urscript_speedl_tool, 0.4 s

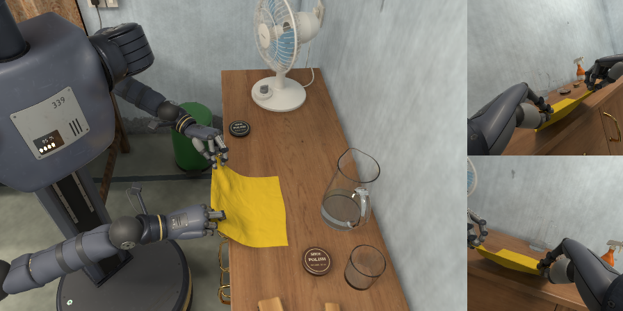R -49 772 498, 55 73 40, 81 -59 -3, 0, tips 12 42 124, 24 48 125, 6 62 125, -10 42 59, -22 41 53. L -50 771 676, 39 68 -62, -74 63 23, 0, tips 12 -42 124, 24 -47 125, 6 -63 125, -10 -41 59, -22 -41 53. Camera 859, 0 74 68, 100 0 0

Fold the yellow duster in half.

speedl(in_tool([0.009, 0.011, -0.020, 0.03, 0.00, 0.02]), a=5) # right
rq_move(255) # right
set_thumb([0.000, 0.002, -0.003]) # right
set_index([0.000, 0.000, 0.000]) # right
set_middle([0.000, -0.002, -0.002]) # right
set_ring([-0.001, 0.002, -0.005]) # right
set_little([-0.001, 0.002, -0.004]) # right
speedl(in_tool([0.008, -0.012, -0.015, -0.03, 0.03, -0.03]), a=5) # left
rq_move(255) # left
set_thumb([0.001, -0.003, -0.001]) # left
set_index([0.000, 0.000, 0.000]) # left
set_middle([0.000, 0.000, 0.000]) # left
set_ring([-0.001, -0.005, -0.005]) # left
set_little([-0.001, -0.001, -0.003]) # left
